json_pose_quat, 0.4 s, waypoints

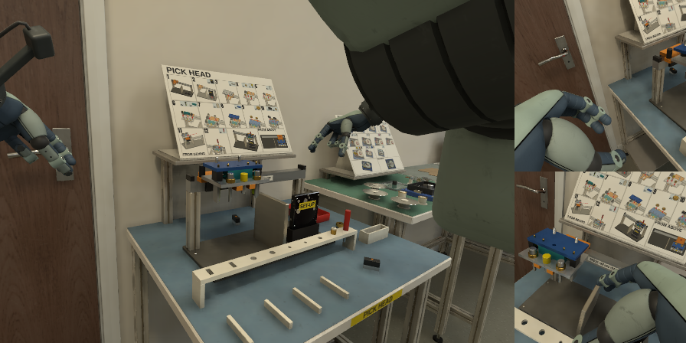R 473 -144 317, 0 57 -82, 100 0 0, 78, tips 12 -6 104, 20 82 106, 5 86 105, -9 33 55. L 474 377 313, 0 -58 -82, -100 0 1, 30, tips 12 -18 104, 20 -61 105, 6 -61 105, -9 -34 55. Base. Camera 3 388 401, 80 -57 -21, -57 -82 5
{"right": {"position": [0.473, -0.144, 0.317], "rotation": [0.212, -0.675, -0.675, -0.210], "gripper": 0.078, "thumb": [0.012, -0.006, 0.104], "index": [0.020, 0.082, 0.106], "middle": [0.005, 0.086, 0.105], "ring": [-0.009, 0.033, 0.055]}, "left": {"position": [0.474, 0.377, 0.313], "rotation": [0.216, 0.675, -0.673, 0.212], "gripper": 0.030, "thumb": [0.012, -0.018, 0.104], "index": [0.020, -0.061, 0.105], "middle": [0.006, -0.061, 0.105], "ring": [-0.009, -0.034, 0.055]}, "base": [0.000, 0.000, 0.000]}

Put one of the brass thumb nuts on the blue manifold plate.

{"right": {"position": [0.476, -0.146, 0.315], "rotation": [0.214, -0.675, -0.675, -0.209], "thumb": [0.012, -0.006, 0.105], "index": [0.020, 0.085, 0.105]}, "left": {"position": [0.477, 0.375, 0.312], "rotation": [0.216, 0.675, -0.673, 0.210], "gripper": 0.031}, "base": [0.080, -0.046, -0.036]}
